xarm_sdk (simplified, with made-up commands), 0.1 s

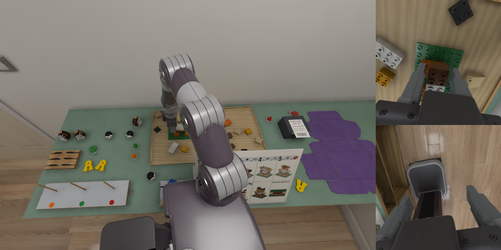R 306 -165 239, 0 0 -100, 0 -100 0, 94. L -48 585 69, 0 1 -100, 12 99 1, 44. Base. Head 81 57. Camera -49 73 868, 9 54 -84, 99 -16 0
right.set_servo_cartesian([305.9, -164.8, 239.4, 179.9, 0.0, 0.0])
right.set_gripper_position(850)
left.set_servo_cartesian([-48.5, 585.1, 69.4, 179.7, 0.1, 173.0])
left.set_gripper_position(394)
base.move(0.0, 0.0, 0.0)
head.move(80.9, 56.9)

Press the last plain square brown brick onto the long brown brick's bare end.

right.set_servo_cartesian([305.9, -166.1, 239.2, 179.9, 0.1, 0.0])
left.set_servo_cartesian([-48.9, 584.9, 71.5, 179.5, 0.1, 172.9])
base.move(-0.1, -0.1, 0.0)
head.move(80.7, 56.8)
